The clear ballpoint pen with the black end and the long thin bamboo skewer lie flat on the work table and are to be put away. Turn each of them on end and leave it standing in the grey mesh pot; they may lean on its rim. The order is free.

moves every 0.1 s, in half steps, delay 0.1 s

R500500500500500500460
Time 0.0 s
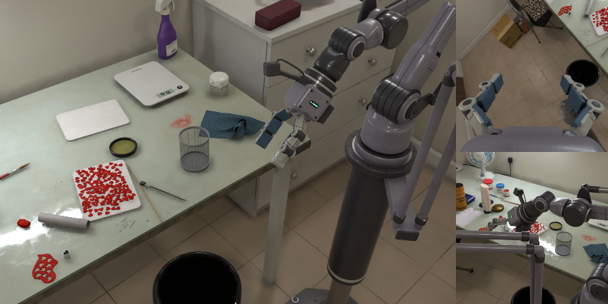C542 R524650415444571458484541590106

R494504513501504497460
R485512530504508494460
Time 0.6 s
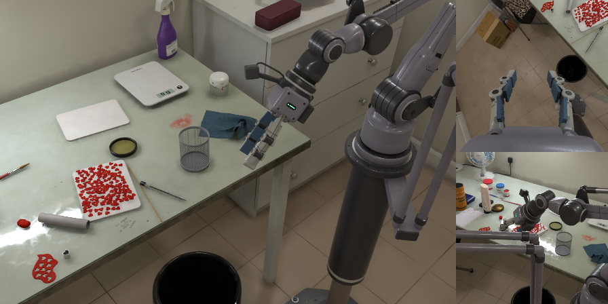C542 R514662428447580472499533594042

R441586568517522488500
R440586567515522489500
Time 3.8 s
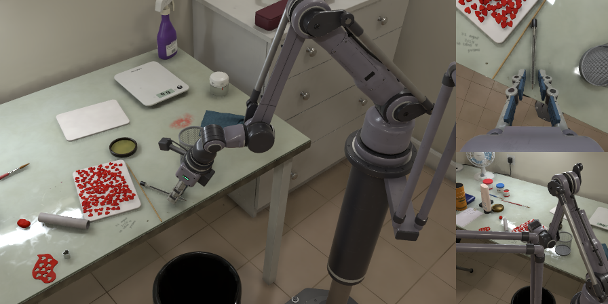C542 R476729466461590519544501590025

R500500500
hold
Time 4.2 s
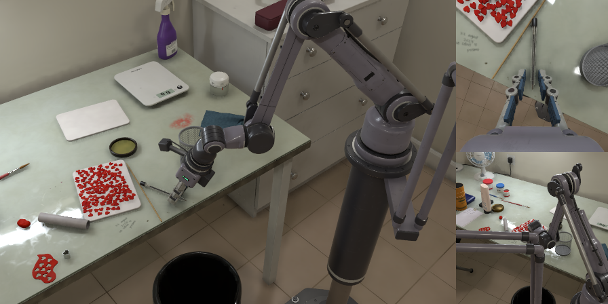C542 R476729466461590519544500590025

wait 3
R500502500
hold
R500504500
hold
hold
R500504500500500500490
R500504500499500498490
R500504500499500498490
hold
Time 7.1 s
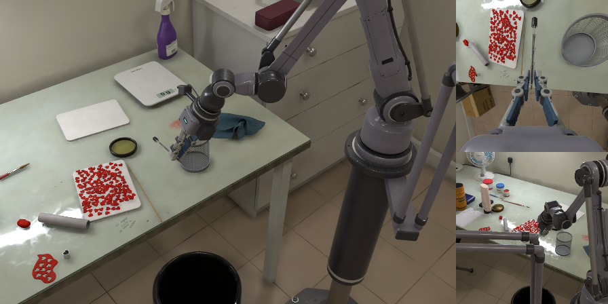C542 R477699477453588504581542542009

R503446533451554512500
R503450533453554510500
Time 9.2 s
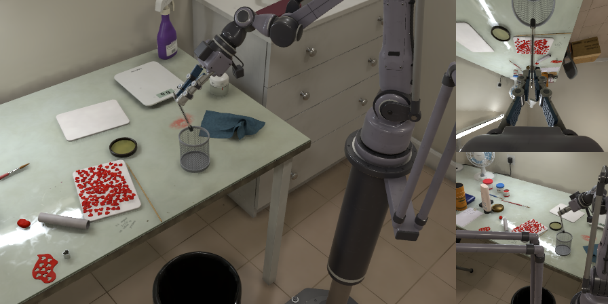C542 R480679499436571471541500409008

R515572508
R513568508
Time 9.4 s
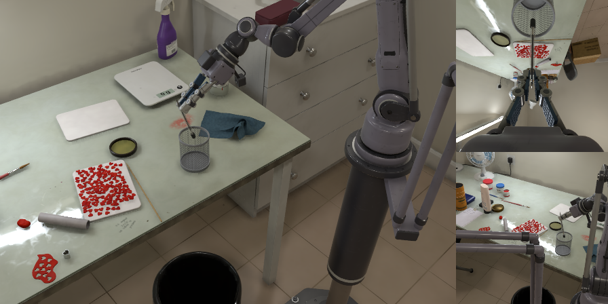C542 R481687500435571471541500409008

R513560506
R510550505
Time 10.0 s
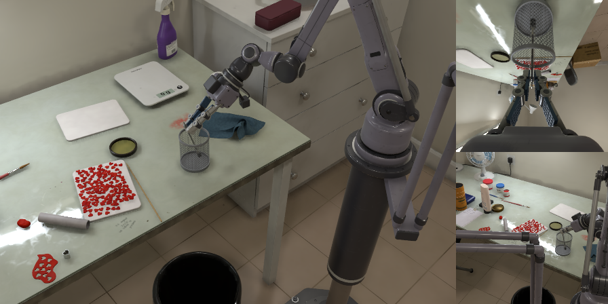C542 R484702501436571471541500409008

hold
R500500500
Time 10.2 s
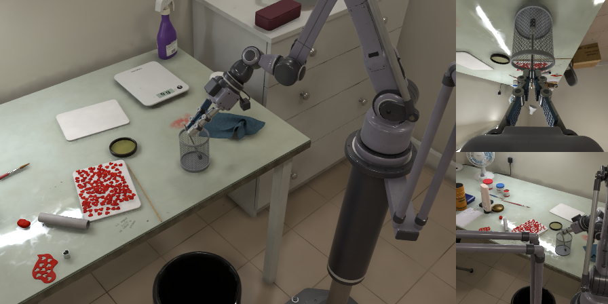C542 R484703501436571471541500409008

hold
R500500500500500500516
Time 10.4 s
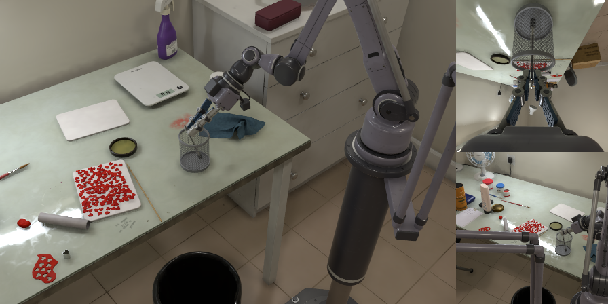C542 R484703501436571471541500409008

hold
hold
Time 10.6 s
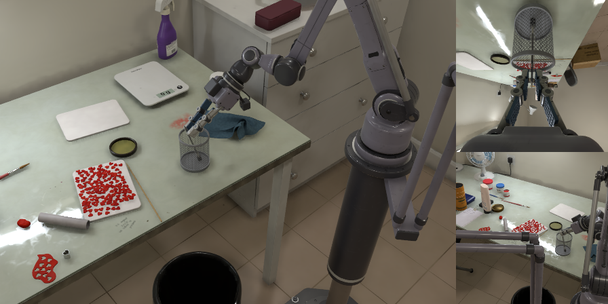C542 R484703501436571471541500409024

hold
hold
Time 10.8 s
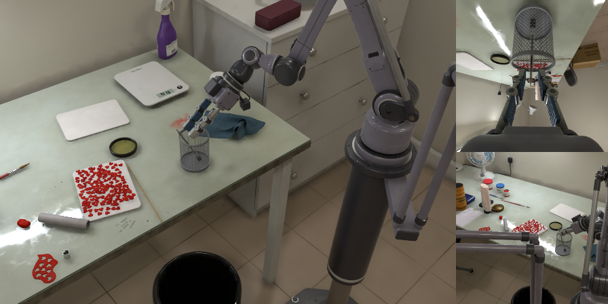C542 R484703501436571471541500409024

hold
hold
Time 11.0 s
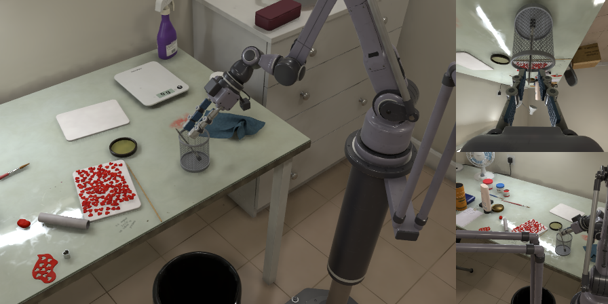C542 R484703501436571471541500409024

R507480496498512494500
R513462489497524486500
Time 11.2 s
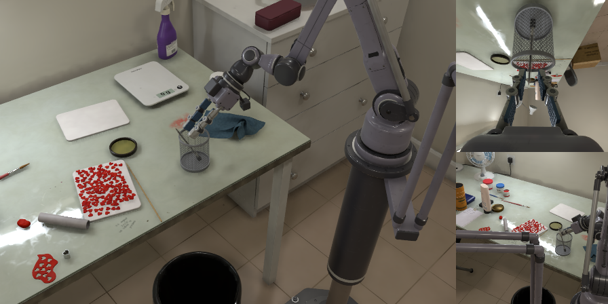C542 R485702501436572473538499407024

R506466468497536480500
R492476450497548478500
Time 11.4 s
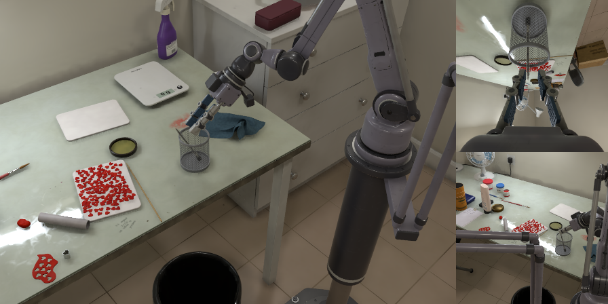C542 R486698498439577480526495404024

R482486439495552479500
R476498436496552482500
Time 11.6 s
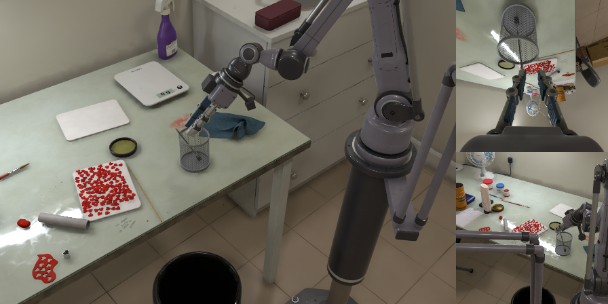C542 R484696492442581490507493400024

R471508434499552484500
R468518429499554485500
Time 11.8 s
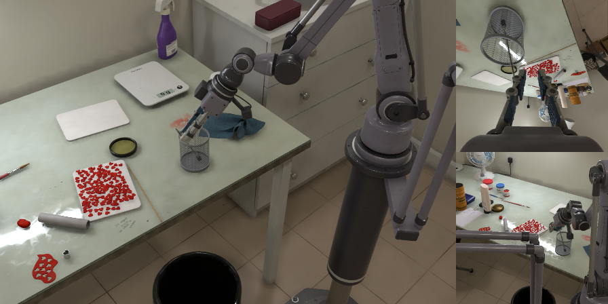C542 R481697484447585501487493401024

R465524427501556489500
R460532425501560491500
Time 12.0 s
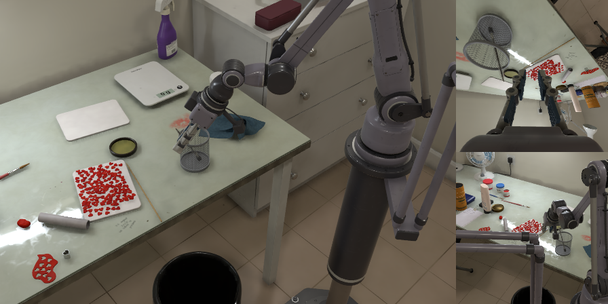C542 R477699476452587511467494406024

R457542424502562493500
R456554424505562496500
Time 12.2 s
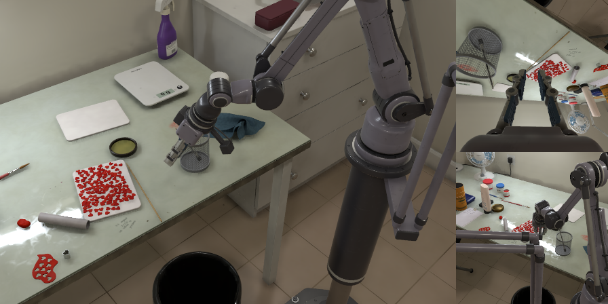C542 R473704468458588523447496416024

R455564429506560498500
R461570446506554500500
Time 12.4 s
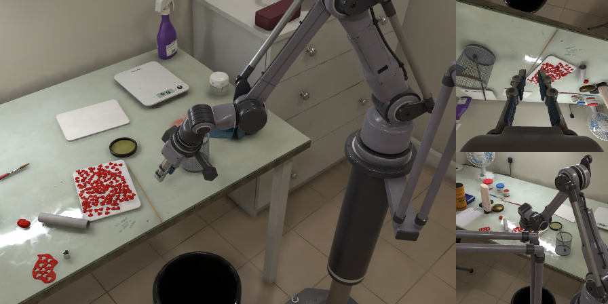C542 R468710460465587534429499429024

R471572463504544501500
R482562483504530501500
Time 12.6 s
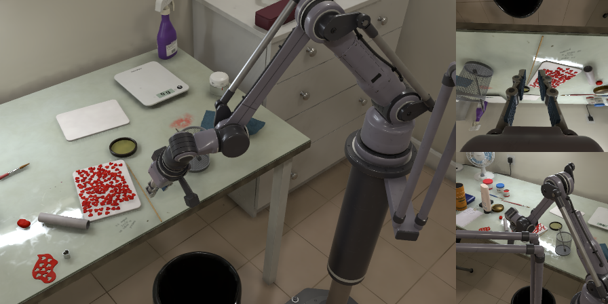C542 R465718456471586541418500443024

R488550496503518501500
R494528502501510502500
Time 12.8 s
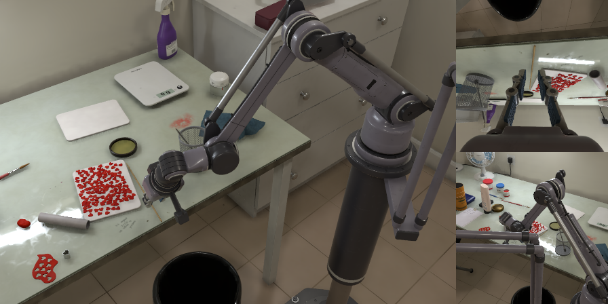C542 R463724455474586545414500449024

R498510501
hold
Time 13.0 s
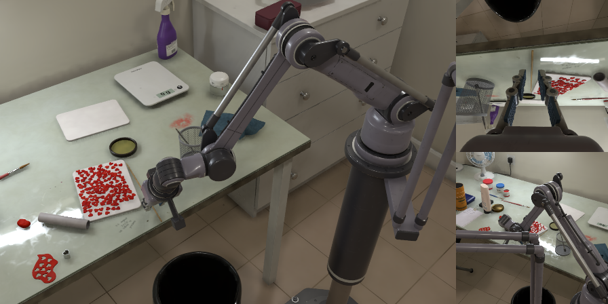C542 R463725455474585545413500451024

R500500500
hold
R501502502
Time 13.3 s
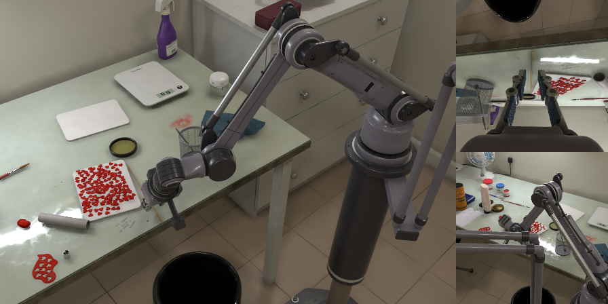C542 R463725455474586545413500450024

R499506503
R496510501
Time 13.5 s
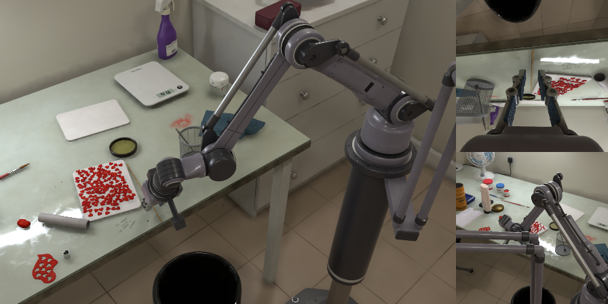C542 R463726455474586545413500450024

R498512501
R500510500
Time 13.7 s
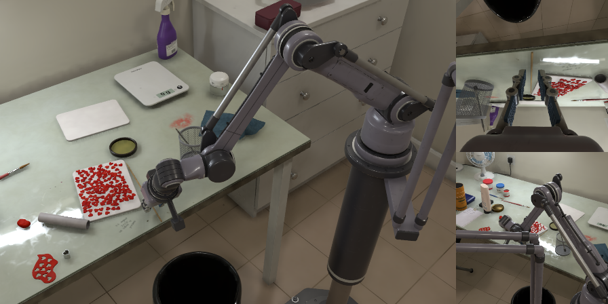C542 R463727455474586545413500450024

R500510500
R500510500
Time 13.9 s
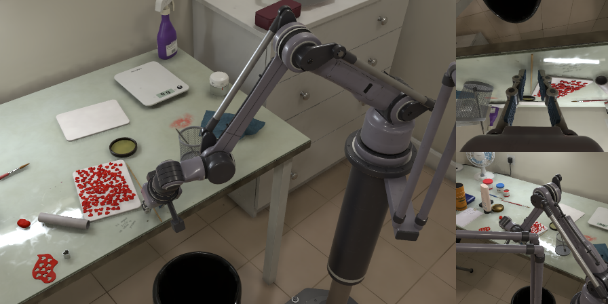C542 R463728455474586545413500450024

R500510500
R500500500
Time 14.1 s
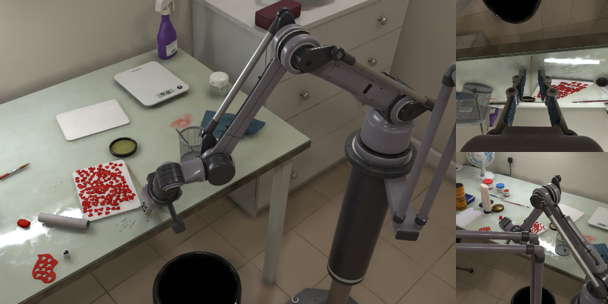C542 R463729455474585545413500450024

hold
hold
hold
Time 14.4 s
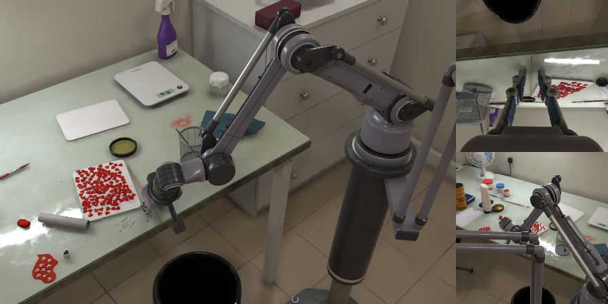C542 R463729455474585545413499450024

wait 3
R500504500
R500506500
hold
hold
R500506500499502498490
R500506500499502498490
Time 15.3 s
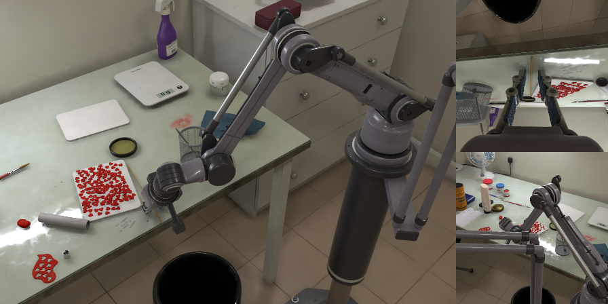C542 R463729455474586545413500451024

R500506500500500500490
R503506503500500500484
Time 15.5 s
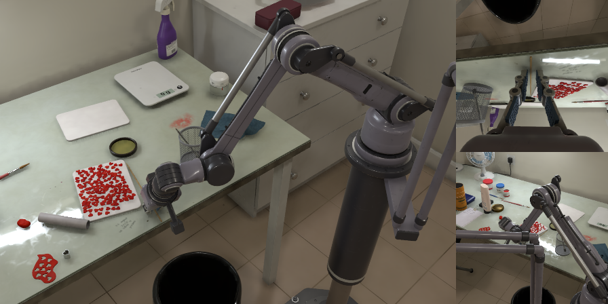C542 R463729455474585545413499451015

hold
hold
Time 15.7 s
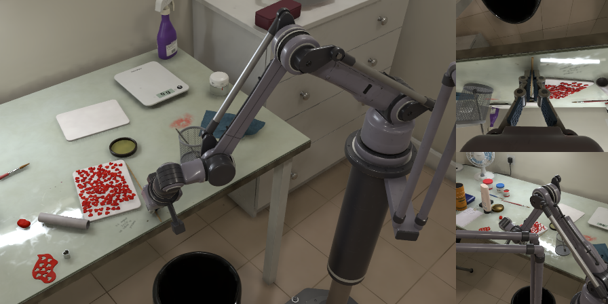C542 R463729455474586545413499451003

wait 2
R499478504498502501500
R501446510495506504500
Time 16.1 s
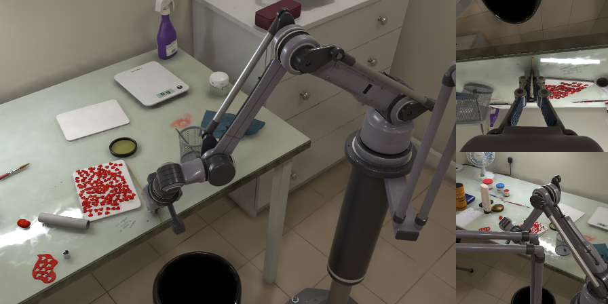C542 R463729455474586545413499451003

R505414521487516513500
R508394531478528522500
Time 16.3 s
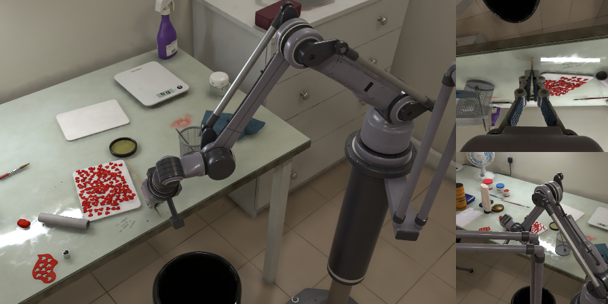C542 R463721457474586543411496454003

R508392537472536529500
R507394540468540530500
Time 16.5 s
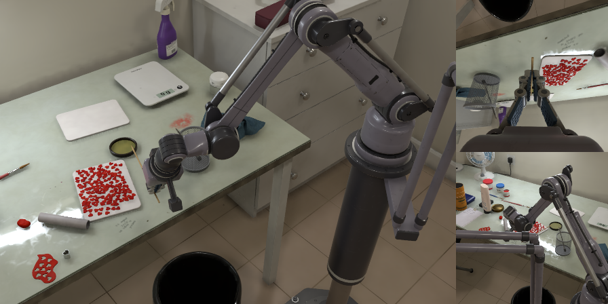C542 R464709460471588538407484466003

R507400540463542529500
R510404541461546528500
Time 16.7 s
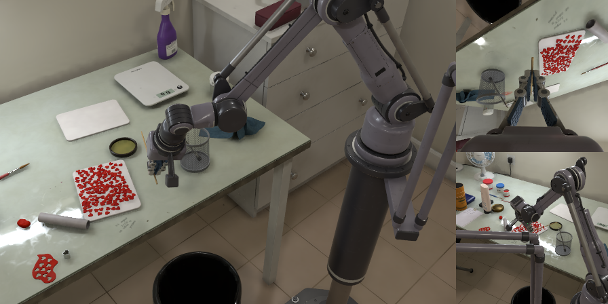C542 R465698465467589531406471483003

R510410541458546527500
R508414542456548525500
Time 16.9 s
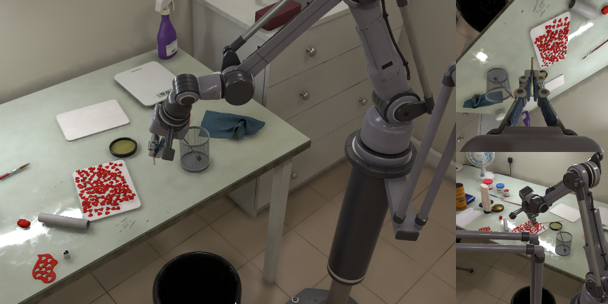C542 R466688469463590524408461504003

R508418544455548524500
R508420544452548520500
